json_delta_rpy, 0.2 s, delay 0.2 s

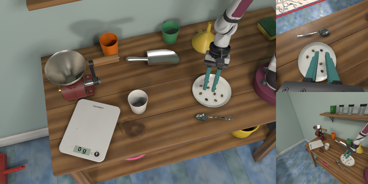R 171 -208 65, 41 11 -91, 27 -96 0, 19. Camera 779 -99 1040, -41 -29 -87, -52 86 -4

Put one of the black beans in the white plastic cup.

{}
